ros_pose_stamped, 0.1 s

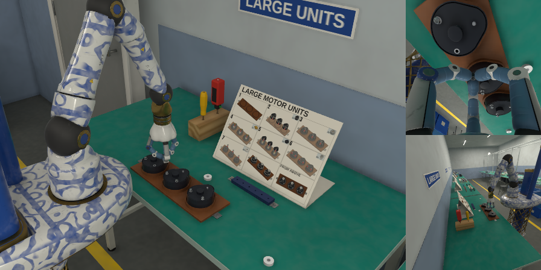R 402 52 87, 0 0 -100, 54 -84 0, 7, tips 0 -12 132, 10 6 132, -10 6 132. Base. Camera -292 -869 871, 59 62 -51, 73 -69 1
pose: {position: {x: 0.4024, y: 0.0525, z: 0.0865}, orientation: {x: -0.959, y: -0.284, z: 0.002, w: 0.001}}
gripper: {position: 0.0072}
thumb: {thumb_x: 0.0000, thumb_y: -0.0119, thumb_z: 0.1317}
index: {index_x: 0.0099, index_y: 0.0058, index_z: 0.1318}
middle: {middle_x: -0.0100, middle_y: 0.0057, middle_z: 0.1318}
base: {forward: 0.0000, left: 0.0000, turn_left: 0.000}

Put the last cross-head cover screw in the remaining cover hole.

pose: {position: {x: 0.3874, y: 0.0781, z: 0.0785}, orientation: {x: -0.964, y: -0.265, z: 0.003, w: 0.003}}
gripper: {position: 0.0071}
thumb: {thumb_x: 0.0000, thumb_y: -0.0121, thumb_z: 0.1320}
index: {index_x: 0.0098, index_y: 0.0058, index_z: 0.1325}
middle: {middle_x: -0.0099, middle_y: 0.0057, middle_z: 0.1324}
base: {forward: -0.0001, left: -0.0001, turn_left: 0.000}
